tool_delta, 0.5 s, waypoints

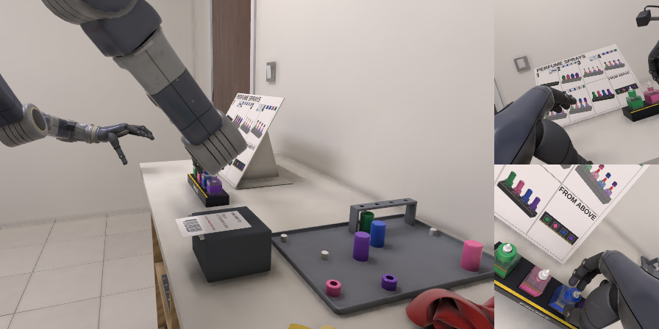R -105 231 899, 0 100 0, 93 0 36, 27, tips 15 26 124, 24 68 125, 6 69 125, -10 41 65, -22 39 58. L -364 221 1111, 73 66 -16, -67 66 -33, 96, tips 15 12 123, 21 -106 124, 4 -106 125, -13 -107 122, -28 -104 102. Base. Camera 1149, 0 24 97, 100 -1 0

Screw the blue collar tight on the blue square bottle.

R498500500500501428494t500503501i500498501m500495500r500499501l501500501 L501500500500500500500 B500500500
